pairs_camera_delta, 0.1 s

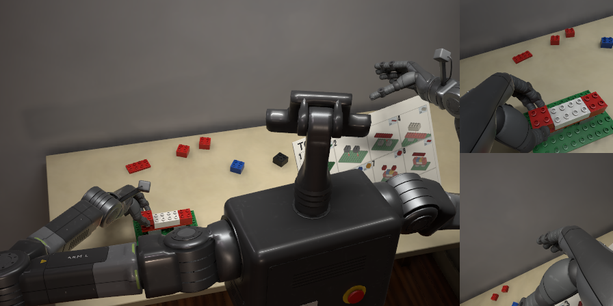R 344 -167 1558, -88 14 45, 27 -64 72, 96, tips 15 -12 123, 21 106 124, 4 106 125, -13 107 122, -28 104 102. L -211 155 1652, 42 59 69, 24 66 -71, 26, tips 15 -25 124, 24 -66 125, 6 -66 125, -10 -43 56, -22 -42 51. Base. Camera 1297, 3 -74 -67

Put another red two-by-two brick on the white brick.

R: position x=+0 y=+0 z=+0 rotation rx=-0.1 ry=+0.0 rz=+0.0 | L: position x=+1 y=+7 z=+7 rotation rx=-0.2 ry=-0.4 rz=-0.1 grip=-15 thumb thumb_x=+3 thumb_y=-29 thumb_z=-11 index index_x=-2 index_y=+16 index_z=-5 middle middle_x=-1 middle_y=+14 middle_z=-6 ring ring_x=+0 ring_y=+0 ring_z=-1 little little_x=+1 little_y=+1 little_z=+0 | base forward=+0 left=+0 turn_left=+0.0
